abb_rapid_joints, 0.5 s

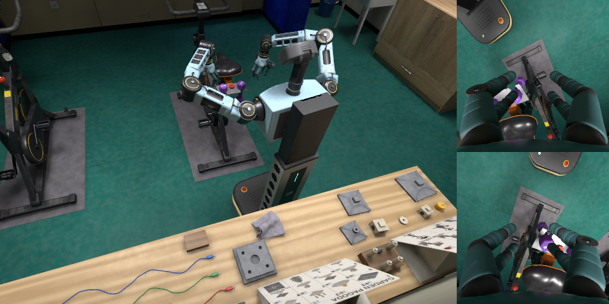R joints 127 24 -119 97 -59 75 133, 468 -77 199, 4 1 -100, -29 96 0, 50, tips 19 -33 131, 19 33 131, -19 33 131, -19 -33 131. L joints 122 56 -109 99 -72 93 98, 479 268 228, 2 -2 -100, 54 84 0, 51, tips 19 34 131, 19 -33 131, -19 -33 131, -19 33 131. Torso joints 641. Base. Camera -734 728 1206, 55 -29 -78, -41 -91 4
T_ROB_R: MoveAbsJ [127.5,24.3,-119.2,97.0,-59.0,74.8,133.1], vmax, fine, tool0;
T_ROB_R: g_MoveTo 49.7;
T_ROB_R: Set_thumb [18.6,-33.1,130.6];
T_ROB_R: Set_index [18.6,32.8,131.4];
T_ROB_R: Set_middle [-18.6,32.7,130.6];
T_ROB_R: Set_ring [-18.6,-33.4,131.4];
T_ROB_L: MoveAbsJ [122.1,55.7,-109.5,98.8,-71.8,93.2,98.4], vmax, fine, tool0;
T_ROB_L: g_MoveTo 50.7;
T_ROB_L: Set_thumb [19.0,33.6,131.3];
T_ROB_L: Set_index [18.6,-33.4,130.8];
T_ROB_L: Set_middle [-18.6,-33.0,130.6];
T_ROB_L: Set_ring [-18.6,32.8,130.7];
Set_torso [641.1];
Set_base [0.0,0.0,0.0];

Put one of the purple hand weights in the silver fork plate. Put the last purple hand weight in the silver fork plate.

T_ROB_R: MoveAbsJ [133.9,33.7,-118.8,107.5,-57.5,78.6,134.3], vmax, fine, tool0;
T_ROB_R: g_MoveTo 49.5;
T_ROB_R: Set_thumb [18.6,-32.9,130.6];
T_ROB_R: Set_index [18.6,32.7,131.5];
T_ROB_R: Set_middle [-18.6,33.0,130.6];
T_ROB_R: Set_ring [-18.6,-33.3,131.5];
T_ROB_L: MoveAbsJ [122.1,55.6,-109.5,98.6,-71.8,93.2,98.3], vmax, fine, tool0;
T_ROB_L: g_MoveTo 50.3;
T_ROB_L: Set_thumb [18.9,33.5,131.3];
T_ROB_L: Set_index [18.6,-33.0,130.8];
T_ROB_L: Set_middle [-18.6,-33.6,130.6];
T_ROB_L: Set_ring [-18.6,33.6,130.7];
Set_base [0.0,-0.2,0.0];
